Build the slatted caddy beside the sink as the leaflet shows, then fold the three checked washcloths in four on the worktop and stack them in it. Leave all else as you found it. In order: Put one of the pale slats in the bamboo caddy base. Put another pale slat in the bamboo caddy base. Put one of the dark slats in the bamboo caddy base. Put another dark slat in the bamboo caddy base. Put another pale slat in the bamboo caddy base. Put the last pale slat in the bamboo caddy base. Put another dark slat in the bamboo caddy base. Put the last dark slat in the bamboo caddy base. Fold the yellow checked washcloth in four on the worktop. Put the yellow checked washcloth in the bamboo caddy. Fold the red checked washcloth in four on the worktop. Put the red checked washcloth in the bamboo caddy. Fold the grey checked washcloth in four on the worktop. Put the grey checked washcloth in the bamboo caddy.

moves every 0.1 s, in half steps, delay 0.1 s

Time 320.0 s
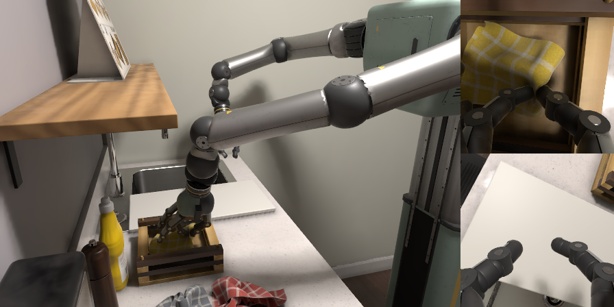C520 R500600528517582445426474438029t500476645i523602629m500522647r477603629e552516599 L474624441480594526596514524000t500507645i523422645m500490646r477423645e558532408

L517492493
L513494493
L510494497
hold
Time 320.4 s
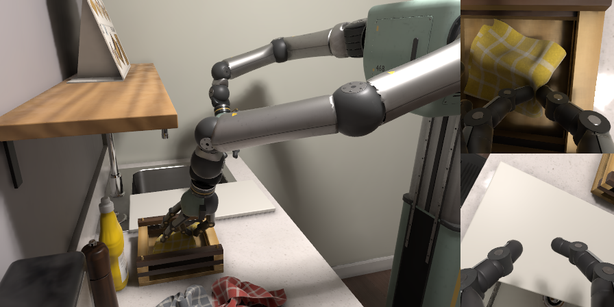C520 R500600528517582445426474438029t500476645i523602629m500522647r477603629e552516599 L476623440479594527596515524000t500507645i523422645m500490646r477423645e560534401

hold
hold
hold
hold
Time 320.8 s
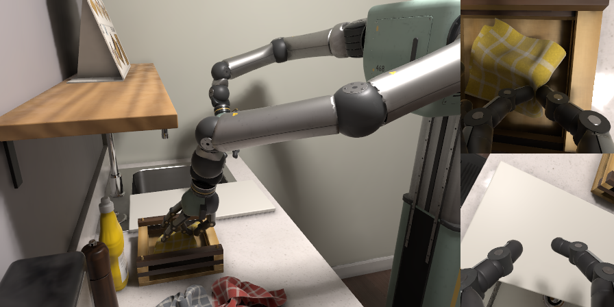C520 R500600528517582445426474438029t500476645i523602629m500522647r477603629e552516599 L477623440479594527596515524000t500507645i523422645m500490646r477423645e561534400

hold
hold
hold
L506496499
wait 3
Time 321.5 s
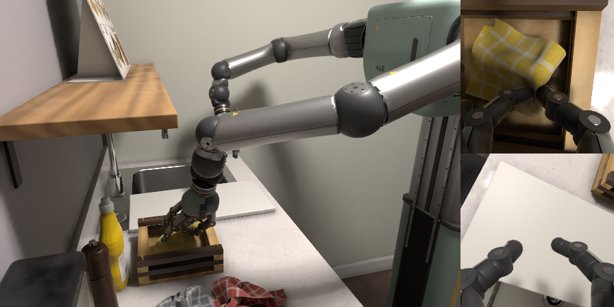C520 R500600528517582445426474438029t500476645i523602629m500522647r477603629e552516599 L477623440479594527596515524000t500507645i523422645m500490646r477423645e561534400

hold
L504498498t500477485i500498499m500535478r500497499
Lt500492494i500489494m500518491r500488494
L502498500t500511499i500482490m500496499r500482489
L502496500t500517500i500483489m500487501r500484490
L502492498t500518501i500487491m500484502r500487491
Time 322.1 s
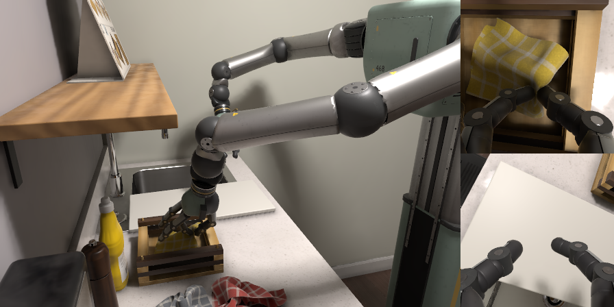C520 R500600528517582445426474438029t500476645i523602629m500522647r477603629e552516599 L477623440479594527596515524001t500509644i523412640m500491645r477412640e560534400

L500488496t500512501i500491493m500488502r500491493
L502482496500500502500t500505500m500496500
L504474498501502506500t500501500
L504468496501502508500m500501500
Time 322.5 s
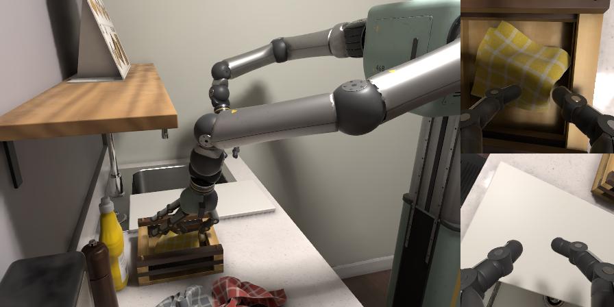C520 R500600528517582445426474438029t500476645i523602629m500522647r477603629e552516599 L476621440478594527596515524031t500525645i523398630m500476647r477399631e560533400

L505466494501500508500
L509468491501502508500e511492465
L513472485501502508500e512492461
L520474476500504504500
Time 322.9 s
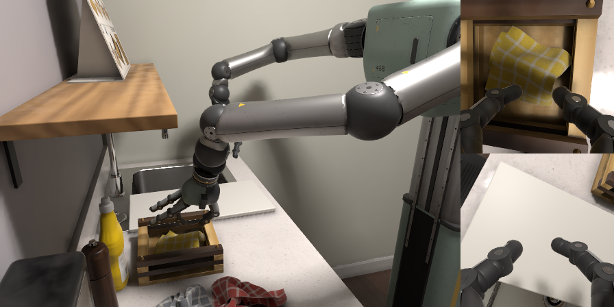C520 R500600528517582445426474438029t500476645i523602629m500522647r477603629e552516599 L476614439473592528595521523030t500525645i523398630m500477646r477398630e563533391

L527478468500506502500
L534484461500508500500
L538488455500510498500
L540488453500510498500
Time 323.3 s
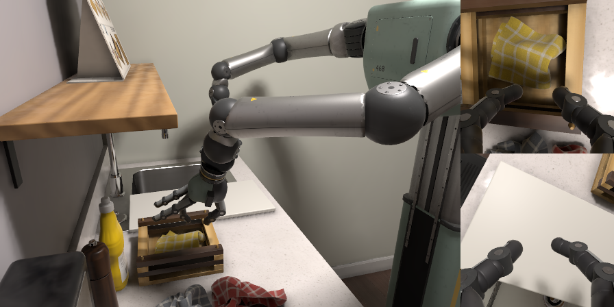C520 R500600528517582445426474438029t500476645i523602629m500522647r477603629e552516599 L482610431472592529596523518030t500525645i523398630m500477647r477398629e569532378

L540486453500508498500
L538488453498508498500
L538486453498510498500
L538486453500510498500
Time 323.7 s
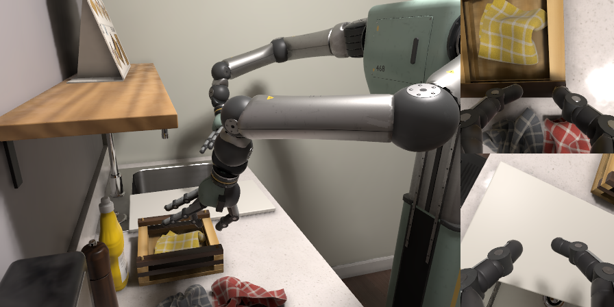C520 R500600528517582445426474438029t500476645i523602629m500522647r477603629e552516599 L489607423475592529597523512030t500525645i523398630m500477647r477398629e574531371

L538486453500510498500
L540488453500510498500
L538488455500508498500
L534490459498508498500
